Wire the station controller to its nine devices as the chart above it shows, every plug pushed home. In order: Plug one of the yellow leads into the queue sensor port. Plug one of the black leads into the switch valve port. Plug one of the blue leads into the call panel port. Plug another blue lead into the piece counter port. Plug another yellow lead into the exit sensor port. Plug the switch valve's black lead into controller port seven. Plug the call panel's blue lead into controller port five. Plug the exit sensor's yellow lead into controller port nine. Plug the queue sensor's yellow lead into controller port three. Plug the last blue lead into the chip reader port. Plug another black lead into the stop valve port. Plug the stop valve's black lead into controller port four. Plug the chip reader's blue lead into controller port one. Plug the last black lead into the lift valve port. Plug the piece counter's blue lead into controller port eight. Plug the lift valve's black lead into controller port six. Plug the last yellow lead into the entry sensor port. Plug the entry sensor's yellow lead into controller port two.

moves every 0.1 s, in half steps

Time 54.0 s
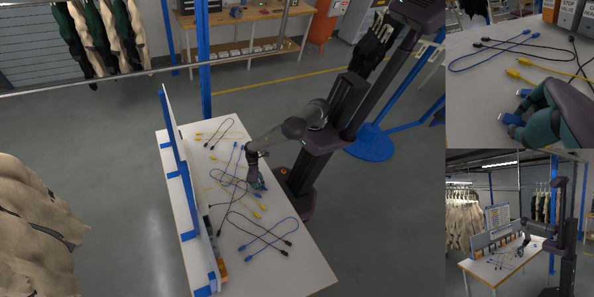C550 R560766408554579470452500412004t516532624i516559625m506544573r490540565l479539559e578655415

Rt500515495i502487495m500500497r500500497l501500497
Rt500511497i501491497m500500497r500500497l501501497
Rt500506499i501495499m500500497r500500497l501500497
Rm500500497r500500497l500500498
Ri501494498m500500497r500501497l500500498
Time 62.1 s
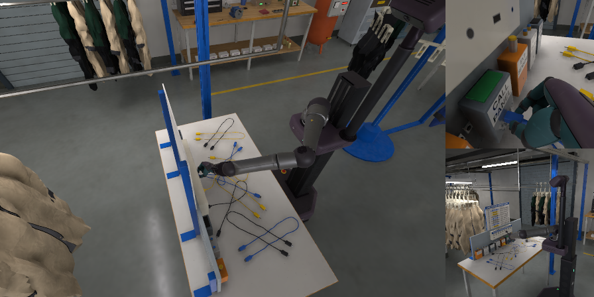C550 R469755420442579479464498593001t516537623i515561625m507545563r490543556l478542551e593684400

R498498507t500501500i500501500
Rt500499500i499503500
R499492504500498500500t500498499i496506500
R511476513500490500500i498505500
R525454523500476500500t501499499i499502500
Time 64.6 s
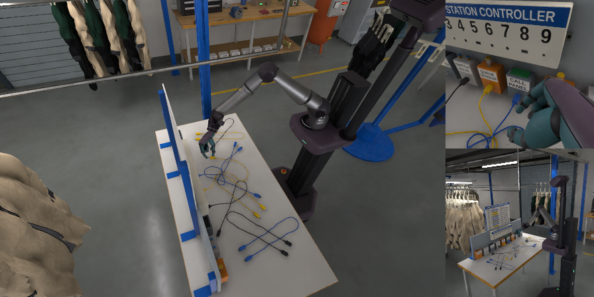C550 R485735441525579444410497456012t515528624i516567625m507543575r490540566l479539559e557635490

R552512552503394497500e456592500
R558516552501394497500
R562520551502394499500
R566522551500394500500
R570526550500392500500
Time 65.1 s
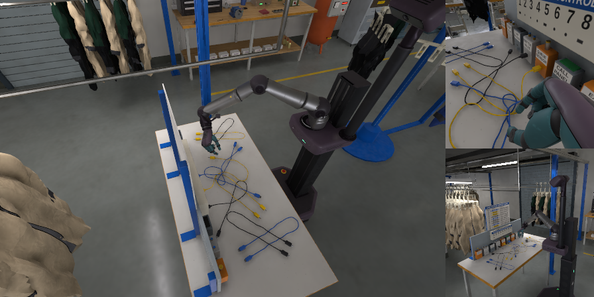C550 R498738453557579480468499405012t515528624i516567625m507543575r490540566l479539559e549652488

R577530552499392498500e478576442
R581534550501392497500e485558419
R585538549502394499500e491534401
R581540546500396500500e502518389
R578542543499404498500e509512380
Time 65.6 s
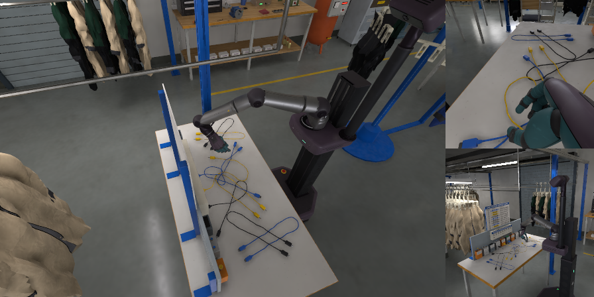C550 R513745465556579524538501407012t515528624i516567625m507543575r490540566l479539559e546661474

R569542540499418498500e516508387
R556540534499438498500e518508405
R539530527498460501500e513508432
R522518516498478501500
hold
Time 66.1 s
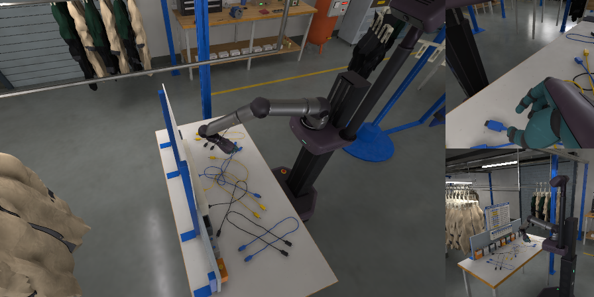C550 R523752472543579544571500430012t515528624i516567625m507543575r490540566l479539559e549662457

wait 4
R501500502
R502500499
hold
hold
hold
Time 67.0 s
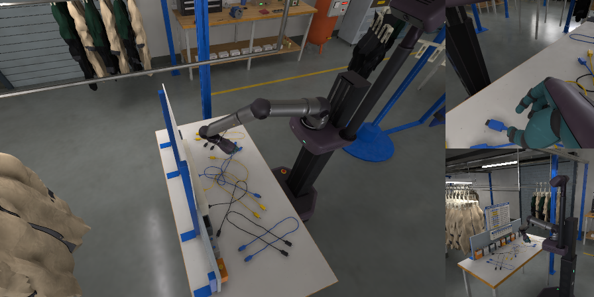C550 R523752472543579544572500431012t515528624i516567625m507543575r490540566l479539559e549662456

R503502501t500498500i500501500
R510510509t500497500i500502500
R517520518
R526530525e502514493
R529536528e504520486
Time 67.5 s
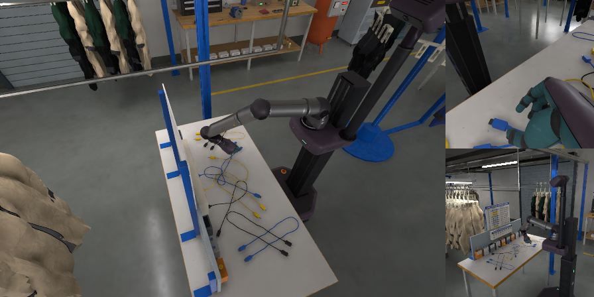C550 R526756474543579544572500431016t515525624i516568625m507543575r490540566l479539559e549663456

R529540528e502524487
R526540527
R523540524
R519538519
R513530514
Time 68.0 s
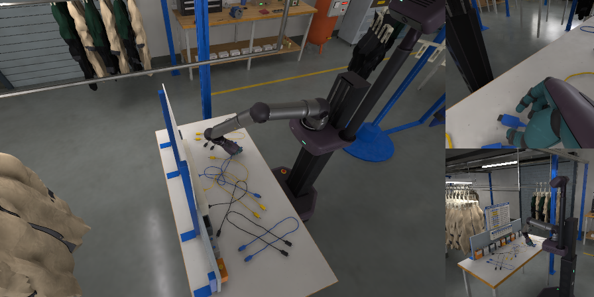C550 R530764478543579544572500431016t515525624i516569625m507543575r490540566l479539559e549667454

R510522509
hold
hold
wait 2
Rt499505500i499495500
hold
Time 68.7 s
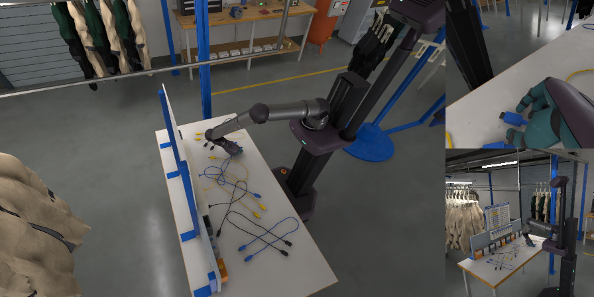C550 R531766479542579544572500431016t516525624i516568625m507543575r490540566l479539559e549669454

Rt499505500i500495500
Rt500505500i501494500
Ri501495500
Rt499505500i500494500
Rt499500500i500499500
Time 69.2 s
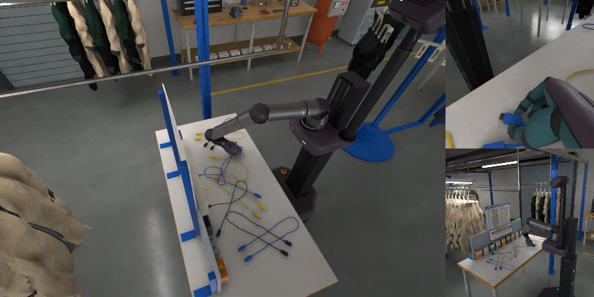C550 R531766479542579544572500431005t516531625i515560626m507543575r490540566l479539559e549669454

Rt500506498i501494498m500500499r500500499l500500499
Rt500512496i502488495m500500497r500500497l500500497
Ri502489496
Rt500507498i501494498m500500497r500500497l501500497
Rm500500497r500500497l501501498
Rm500500497l501501498
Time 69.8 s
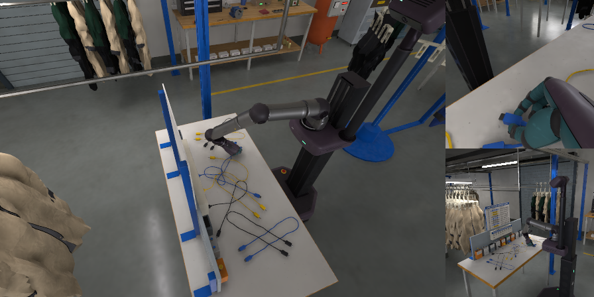C550 R531766479543579544572500431004t516532624i516559625m507544571r490540563l479539556e549669454

Rm500500497r500500497l500500498
hold
Rm500500497r500501498l500501498
R501482502500502500500
R499450503500504500500
R492412507500520500500m500501498r500501499
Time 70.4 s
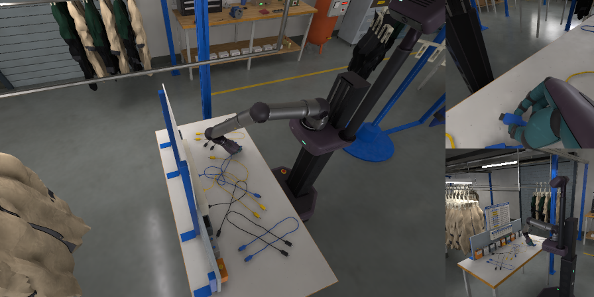C550 R530762479543579544571500430004t515532624i516559625m507544566r490541559l479541553e549667454

R481378511500542500500
R469364519500566500500
R456366526500586500500t501507498i501493498r500501499
R448382533500596500500t501509497i501491497m500500499l500500499e499444600
R442400535499602498500t501510497i501490497r499501498l500501499e502452605
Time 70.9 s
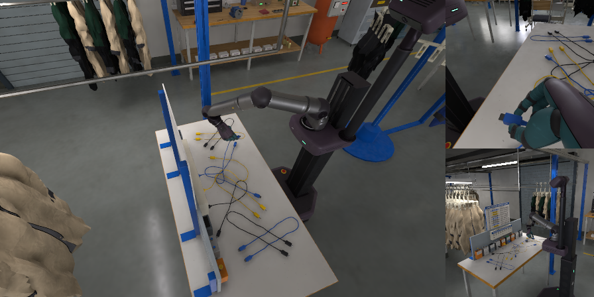C550 R523738482558579519530500405004t515533624i516559625m507545564r490542557l479541552e550653466

R440420535499604498500t502512497i502488496m500500499
R438434536499606498500t502513496i502487495
R438448536499606498500t502514496i502485495m500500499r500501499
R438458534499606498500
R435468533498606501500
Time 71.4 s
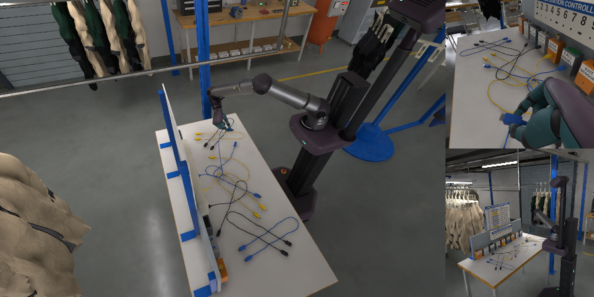C550 R511726487557578476461501408003t515533624i516559625m507545563r490543556l478542551e552645482

R435478531498606501500
R435486531500606500500
R436492529500606500500
R436498529500606500500
R434506525500608500500
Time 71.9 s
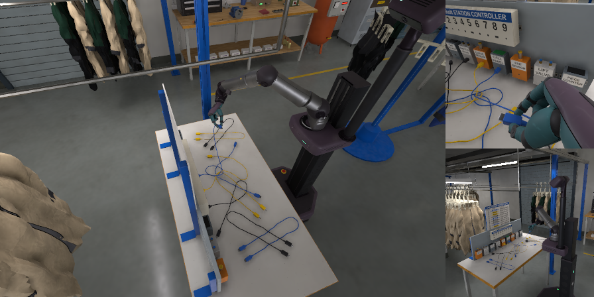C550 R497723492527578444410500456003t515533624i516559625m507545563r490543556l478542551e557636485

R434514523500608500500
R433520519500608500500
R432528517502606499500
R431536513502606499500
R427544508502606499500
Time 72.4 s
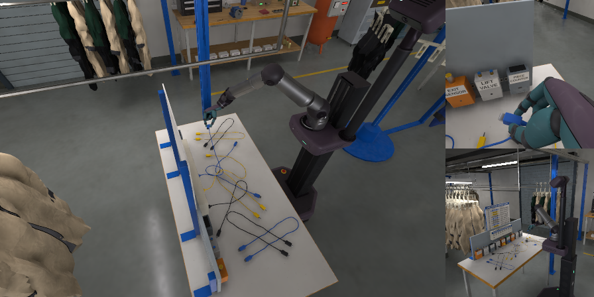C550 R480728495483578439404500526004t515533624i516559625m507545563r490543556l478542551e560629477

R425554505501606497500
R422566501501606497500e484546398
R418580496501608497500e475584371
R418590490499600498500e471618360
R422596483499588498500
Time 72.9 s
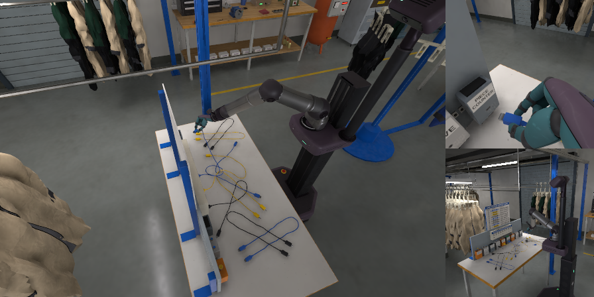C550 R462741497449578463443501582004t516533624i516559625m507545563r490543556l478542551e557639459

R431594477500568500500
R443586475502544499500
R461568480502524499500
R478542486
Rt502510497i502490496l500500499
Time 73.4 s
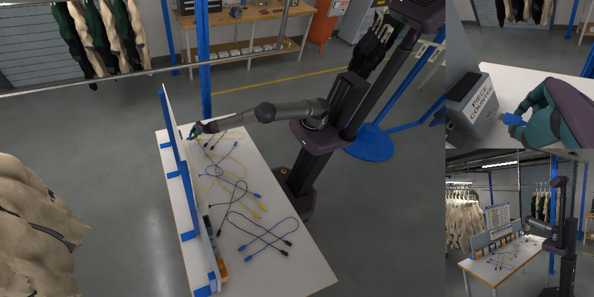C550 R452755494441578477465501594004t516533624i516559625m507545563r490543556l478542551e553660446

Rt502506499i501494498
Rm500500501r500500501l500499500
Rt500506498
Rl501500501
hold
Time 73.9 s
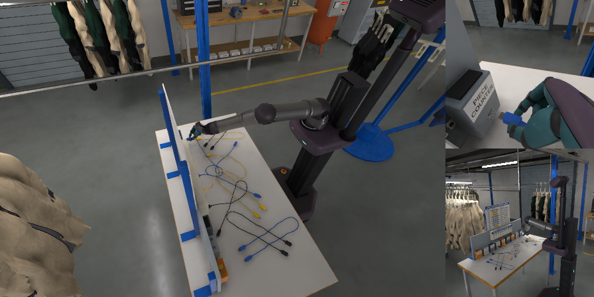C550 R451755494441578478466501594004t517532624i516559625m507545564r490543557l478541551e553662445

hold
hold
hold
hold
hold
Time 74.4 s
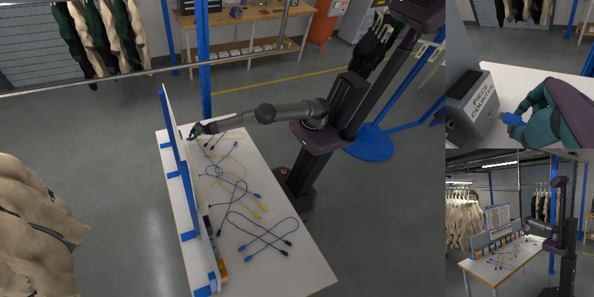C550 R451755494441578478466501594004t517532624i516559625m507545564r490543557l478542552e553662445

hold
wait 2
Rt498506498m500500501r500499500
hold
R498498501502498499500
R493498498508496499500
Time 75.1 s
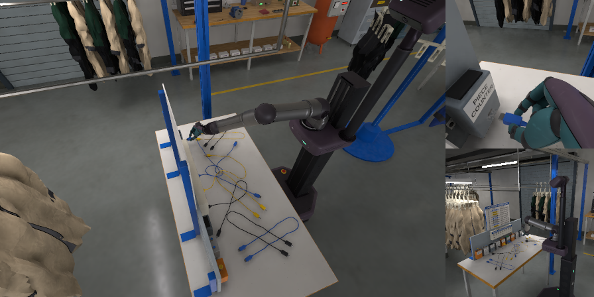C550 R451755494441578478465501594005t515532624i516559625m507545564r490542557l478542552e553662445

R487498498514494497500
R484498497518492496500
R482496498516492497500
R482496496
R484498497
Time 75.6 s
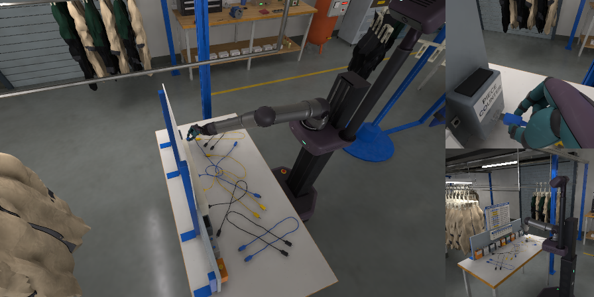C550 R448755493444581483461493592005t515532624i516559625m507545564r490542557l478542552e553665444

R486498496
R490500497
R490498497
R493498498
Rt501506499
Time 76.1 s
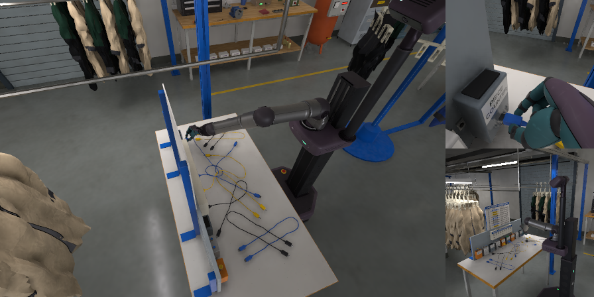C550 R446755493444581483461492592004t515532624i516559625m507545564r490542557l478542552e552666445

hold
Rt502507499i501493498
Rt502509498i501491497m500500499
Rt503510497i502490496r500501499
Rt502512497i502488496
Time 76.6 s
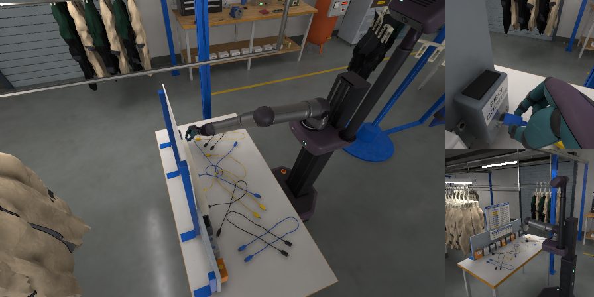C550 R446755493444581483461492592004t515533624i516559625m507545564r490543557l478542552e552666446

Rt502513496i502487495
R501498497t502515495i502486495l500500499
R505498496t503515495m500500499
hold
R505498496t502512497i502487496
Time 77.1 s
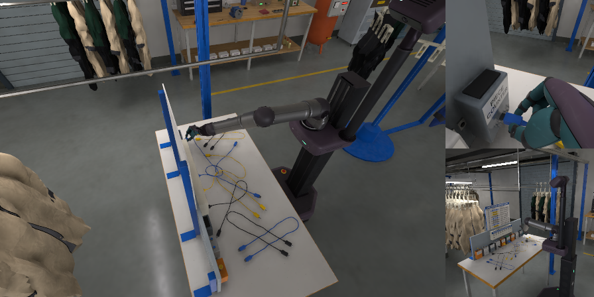C550 R446755492444581483461492592003t516533624i516559625m507545563r490543556l478542551e553666445

R501498497t501507498i501492497r500500499
R499500498t501505499i501493498l500500501
R497500497t501506498m499500501r500500501
R495500498t501508498i502491497r500500501
Rt501510497i502489496
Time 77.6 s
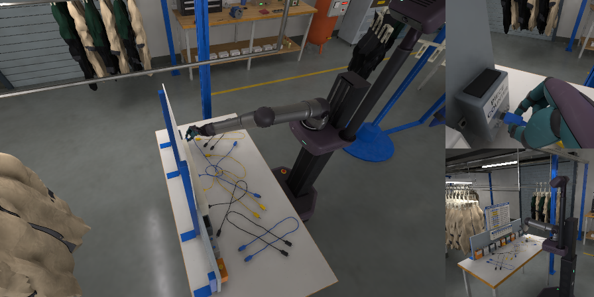C550 R446755492444581483461492592004t516533624i516560625m506545563r490543557l478542551e553666445

R495498498t501511497i502487496r500500499
Rt502512496i502486495m500500499l501500499
Rt503514496i503485495
hold
hold
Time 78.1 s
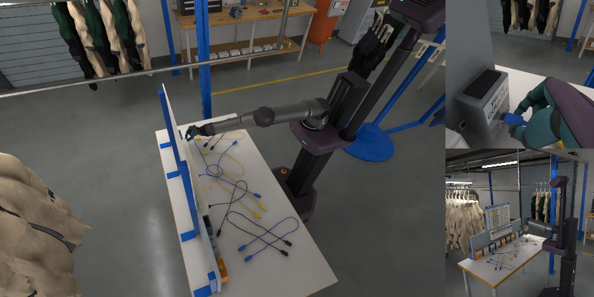C550 R446755492444581483461492592003t515534624i516559625m506545563r490543556l478542551e552666445

Ri502484494
hold
hold
hold
hold
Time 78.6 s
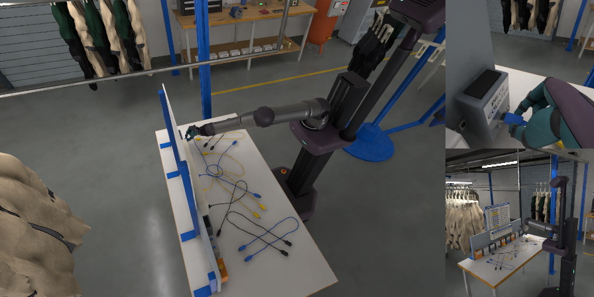C550 R445755492444581483461492592003t515534624i516559625m506545562r490543556l478542551e552666445

hold
hold
hold
hold
hold
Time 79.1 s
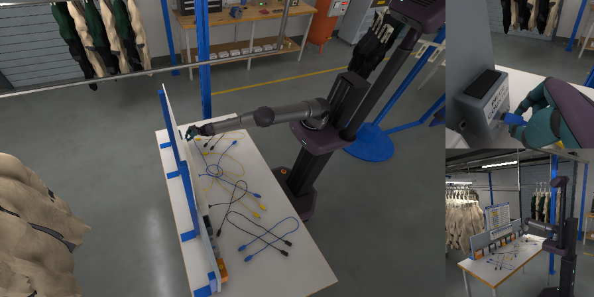C550 R445755492444581483461492592003t515534624i516559625m506545562r490543556l478542551e552666445

R502498495
R504500494
hold
hold
R499498496
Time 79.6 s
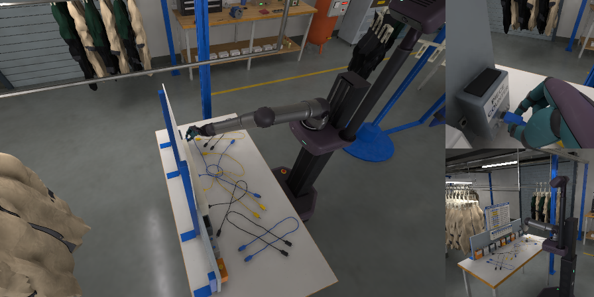C550 R446755492444581483461492592003t517534624i516559625m506545562r490543556l478542551e553666444

R497498497
R494498496
hold
hold
hold
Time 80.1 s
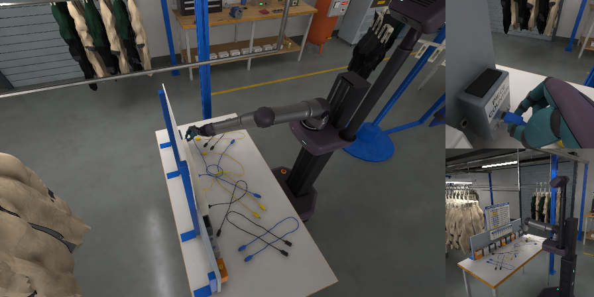C550 R446755492444581483461492592003t517534624i516559625m506545562r490543556l478542551e553666445

R492500494t501518493i503480492m500500501l500500501
R487500494t503531486i507468484r500500501
Rt505540478i509460475
Ri510459474
Rt506540478r499500499
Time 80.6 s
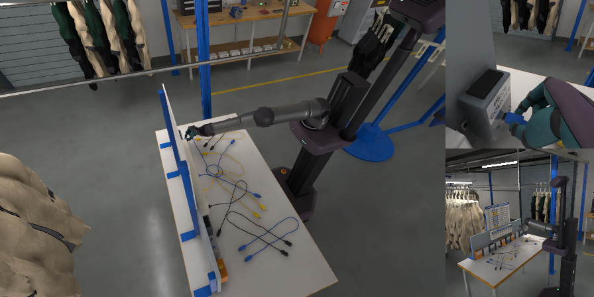C550 R445755492444581484461492592001t515536623i516560625m506545563r490543557l478542552e552667445

Rt507539478i510458473
Rm500500499l500500499
hold
R493500492
R491500486
R489500481
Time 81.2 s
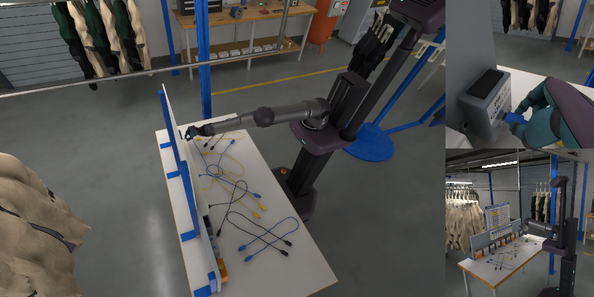C550 R445755492444581484461492592001t515536623i516560625m506545562r489543556l478542551e552667446

R488500477
R485500475t507537479i510456472
R486500477t507535481
hold
Rt506536479i510455473
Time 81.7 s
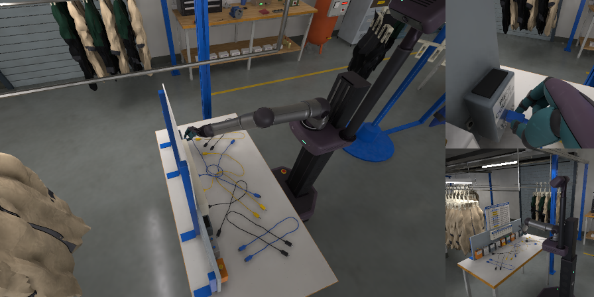C550 R444755490444582484462492592000t515539622i515563626m506545562r489543556l478542551e552668445

R490500484
hold
hold
R495500491
R501498497
R505498502
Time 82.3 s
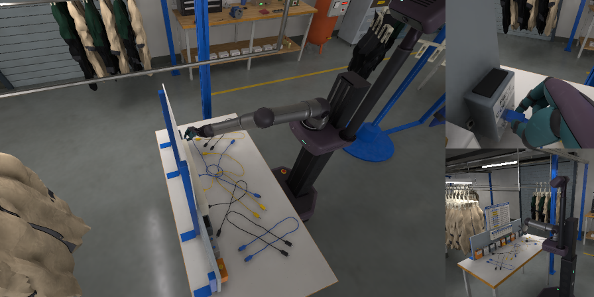C550 R444755490444581484462492592000t515540622i515563626m506545562r489543556l478542551e552668445

R506498504
R506498504
hold
Rt504535479i510454472
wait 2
R503498501t502519492i505474490
R500498500t500501500i500500501
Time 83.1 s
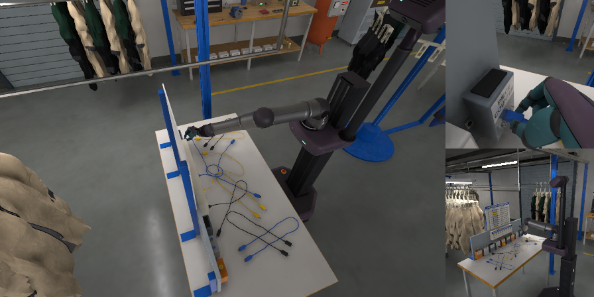C550 R444755491444581483461492592000t516539622i515563626m506545562r489543556l478542551e552667445

Rt500498500i500503500
R504492501500498500500t500497500i500505500
R517470500500490500500t500493500i500504499m500500502r500499502l500499501
R534442495500480500500t500492501m500499504r501497503l501497503
R554418473498454501500i500499499m500499506r500498506l500499504
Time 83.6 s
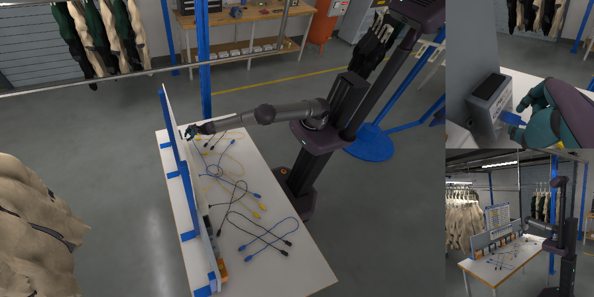C550 R447750490445581480455492589011t516530623i515569626m506544565r490541558l478539553e553662445

R570408444497432499500t499497501i500498500m500499505r500499504l501499503e532352550
R583418414496416499500m500500504r500500503l501500506
R592434388495410498500r500500502
R598454373495412498500m500500502r500500502e537402551
R600466366495416498500i500499500m500500502r500500502e535426533
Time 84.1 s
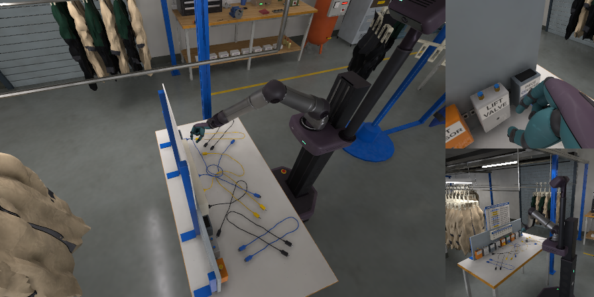C550 R463737471464581453416494553012t515528624i515567626m506543570r490540563l479539559e560637454

R601480364495422498500m500500502r500500502e530446513
R601488364495428498500m500500502r500500502e528460501
R602496365497434497500m500500502r500500502e524470490
R602502365497438497500m500500502e523478481
R604508365497442497500e521486476
